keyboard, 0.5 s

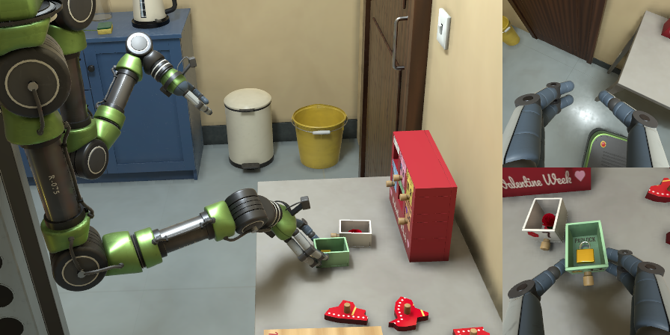R 99 885 1155, 69 72 1, 2 0 -100, 50, tips 0 -33 144, 12 34 147, -12 34 146. L -175 721 1617, 60 76 23, 36 0 -93, 36, tips 0 27 146, 12 -26 147, -12 -26 147. Base. Camera 920, -3 50 87, 100 6 0

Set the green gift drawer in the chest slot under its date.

R> d34 r50 w41 e1 x15 thumb 0 -1 0 middle 0 1 0
